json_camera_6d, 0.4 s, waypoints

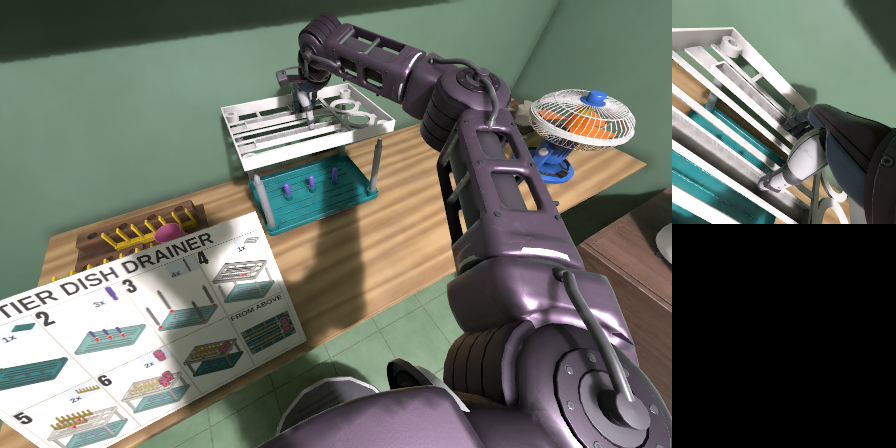R -76 -260 602, 1 63 78, -44 -70 57, 67, tips 13 -1 105, 18 78 106, 3 79 105, -10 79 102, -23 75 92. Base. Camera 563, 0 -62 -78
{"arm": {"position": [-0.076, -0.260, 0.602], "rotation": [-0.898, 0.345, -0.271, -0.439, -0.697, 0.567], "gripper": 0.067, "thumb": [0.013, -0.001, 0.105], "index": [0.018, 0.078, 0.106], "middle": [0.003, 0.079, 0.105], "ring": [-0.010, 0.079, 0.102], "little": [-0.023, 0.075, 0.092]}, "base": [0.000, 0.000, 0.000]}

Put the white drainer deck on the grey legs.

{"arm": {"position": [-0.078, -0.254, 0.616], "rotation": [-0.898, 0.347, -0.269, -0.439, -0.704, 0.559], "gripper": 0.052, "thumb": [0.014, 0.028, 0.104], "index": [0.018, 0.064, 0.107], "middle": [0.004, 0.069, 0.105], "ring": [-0.010, 0.076, 0.103], "little": [-0.023, 0.075, 0.092]}, "base": [0.000, 0.000, 0.000]}
